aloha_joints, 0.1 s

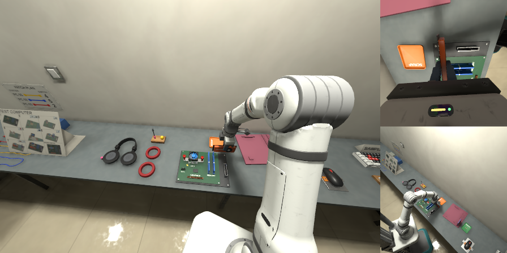R joints -23 27 112 -1 40 92, 511 187 130, 1 0 -100, -93 -36 -1, 13. Torso joints 518. Head 24 43. Camera -1 184 735, 67 30 -68, 41 -91 0
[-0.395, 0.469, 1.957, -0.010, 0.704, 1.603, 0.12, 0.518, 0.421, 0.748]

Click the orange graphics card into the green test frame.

[-0.507, 0.397, 2.077, 0.002, 0.665, 1.723, 0.00, 0.518, 0.420, 0.748]
